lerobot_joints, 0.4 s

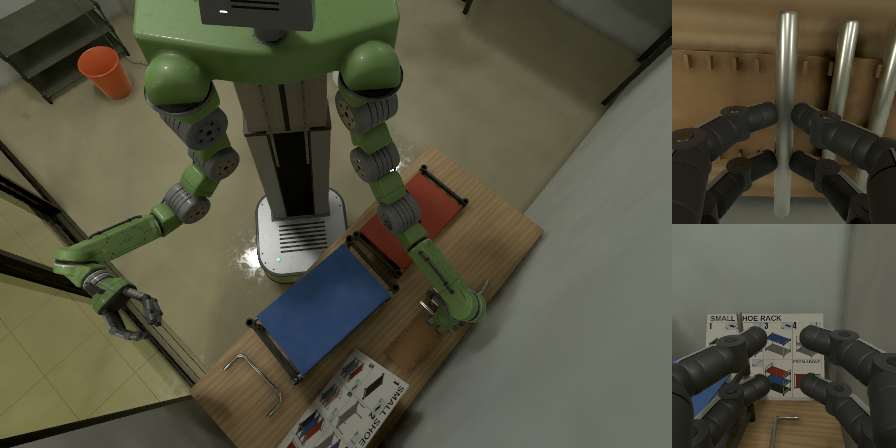R joints 53 0 37 78 135 -121 67, 513 -356 396, 70 71 -1, 71 -70 0, 20, tips 18 -18 147, 18 18 147, -18 18 147, -18 -18 147. L joints 27 24 18 51 38 -113 -41, 544 428 52, 1 -1 -100, -63 78 -2, 6, tips 18 11 146, 18 -11 146, -18 -11 146, -18 11 146. Torso joints 713. Base. Camera 639 39 1303, -34 7 -94, 12 99 3
{"right_j1.pos": 53.2, "right_j2.pos": 0.1, "right_j3.pos": 37.1, "right_j4.pos": 78.4, "right_j5.pos": 134.9, "right_j6.pos": -120.7, "right_j7.pos": 67.0, "right_grip.pos": 16, "right_thumb_x.pos": 18.4, "right_thumb_y.pos": -18.1, "right_thumb_z.pos": 146.8, "right_index_x.pos": 18.4, "right_index_y.pos": 18.2, "right_index_z.pos": 146.5, "right_middle_x.pos": -18.4, "right_middle_y.pos": 18.4, "right_middle_z.pos": 146.5, "right_ring_x.pos": -18.4, "right_ring_y.pos": -17.7, "right_ring_z.pos": 146.6, "left_j1.pos": 27.0, "left_j2.pos": 23.7, "left_j3.pos": 18.2, "left_j4.pos": 51.2, "left_j5.pos": 38.1, "left_j6.pos": -113.1, "left_j7.pos": -40.7, "left_grip.pos": 5, "left_thumb_x.pos": 18.4, "left_thumb_y.pos": 11.1, "left_thumb_z.pos": 146.0, "left_index_x.pos": 18.4, "left_index_y.pos": -11.1, "left_index_z.pos": 145.9, "left_middle_x.pos": -18.4, "left_middle_y.pos": -11.1, "left_middle_z.pos": 145.7, "left_ring_x.pos": -18.4, "left_ring_y.pos": 11.0, "left_ring_z.pos": 145.8, "t1.pos": 713.2, "forward.pos": 0.0, "left.pos": 0.0, "turn_left.pos": 0.0}

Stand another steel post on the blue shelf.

{"right_j1.pos": 53.2, "right_j2.pos": 0.2, "right_j3.pos": 37.2, "right_j4.pos": 78.5, "right_j5.pos": 134.8, "right_j6.pos": -120.7, "right_j7.pos": 67.2, "right_grip.pos": 16, "right_thumb_x.pos": 18.4, "right_thumb_y.pos": -18.2, "right_thumb_z.pos": 146.2, "right_index_x.pos": 18.4, "right_index_y.pos": 18.7, "right_index_z.pos": 146.4, "right_middle_x.pos": -18.4, "right_middle_y.pos": 18.7, "right_middle_z.pos": 146.3, "right_ring_x.pos": -18.4, "right_ring_y.pos": -17.5, "right_ring_z.pos": 146.6, "left_j1.pos": 25.3, "left_j2.pos": 11.5, "left_j3.pos": 33.2, "left_j4.pos": 63.4, "left_j5.pos": 57.9, "left_j6.pos": -128.6, "left_j7.pos": -21.0, "left_grip.pos": 0, "left_thumb_x.pos": 18.4, "left_thumb_y.pos": -6.3, "left_thumb_z.pos": 137.1, "left_index_x.pos": 18.4, "left_index_y.pos": 13.7, "left_index_z.pos": 132.8, "left_middle_x.pos": -18.4, "left_middle_y.pos": 13.4, "left_middle_z.pos": 132.7, "left_ring_x.pos": -18.4, "left_ring_y.pos": -13.7, "left_ring_z.pos": 132.7, "t1.pos": 711.4, "forward.pos": 0.1, "left.pos": 0.1, "turn_left.pos": 0.0}
